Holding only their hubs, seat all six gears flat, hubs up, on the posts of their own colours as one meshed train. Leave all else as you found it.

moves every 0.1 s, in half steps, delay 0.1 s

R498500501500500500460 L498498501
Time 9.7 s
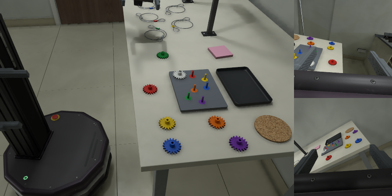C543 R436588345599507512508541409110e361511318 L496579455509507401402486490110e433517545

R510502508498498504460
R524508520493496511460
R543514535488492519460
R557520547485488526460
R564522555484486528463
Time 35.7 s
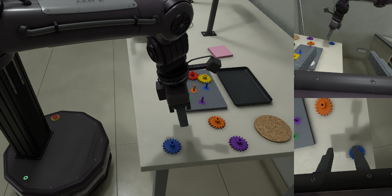C543 R526613353526597500501500400040e449532315 L496579455509507401402486490110e423538557

R478536457500512500500
R490532483500508500500
R495520496
hold
hold
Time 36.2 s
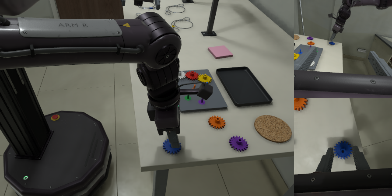C543 R522621345525597498492500400040e442534311 L497579455509507401402486490110e423538557

R498498501
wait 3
R501498502
hold
hold
R498500501
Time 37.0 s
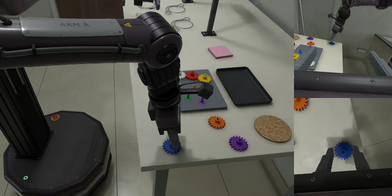C543 R522621345525597498492500400040e443534311 L496579455509507401402486490110e423538557

hold
R497506499500500500492
R497520499
R498530501
R498530501
R499520498
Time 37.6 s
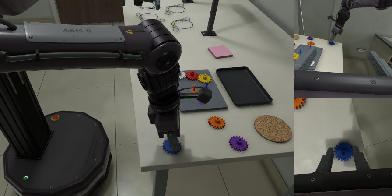C543 R522625346525597498493500400040e443536312 L496579455509507401402486490110e423538557

R497508499
hold
hold
R500498500499500498468
hold
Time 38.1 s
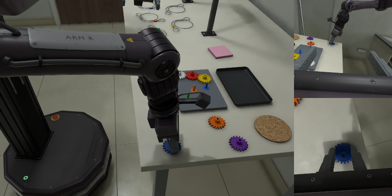C543 R522628346525597498493500400032e443537312 L496579455509507401402486490110e423538557

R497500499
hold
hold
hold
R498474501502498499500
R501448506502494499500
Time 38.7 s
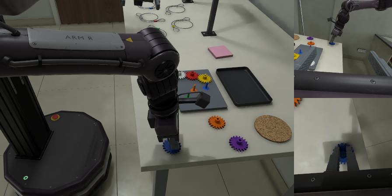C543 R522628345526597498493499400013e443537312 L496579455509507401402486490110e423538557

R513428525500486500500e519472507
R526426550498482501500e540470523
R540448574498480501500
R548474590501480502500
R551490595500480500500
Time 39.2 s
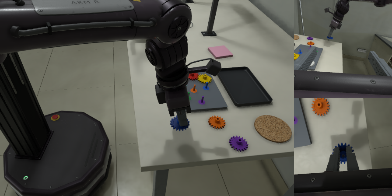C543 R528612356526597501506500400013e449531315 L496579455509507401402486490110e423538557

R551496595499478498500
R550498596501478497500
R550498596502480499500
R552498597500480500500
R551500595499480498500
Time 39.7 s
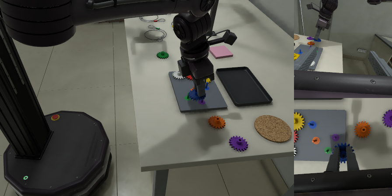C543 R542611382525597506525500403013e466532335 L496579455509507401402486490110e423538557

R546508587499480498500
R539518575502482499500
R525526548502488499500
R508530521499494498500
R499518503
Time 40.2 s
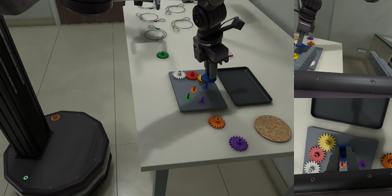C543 R554615404523597510541500409013e475533361 L497579455509507401402486490110e423538557

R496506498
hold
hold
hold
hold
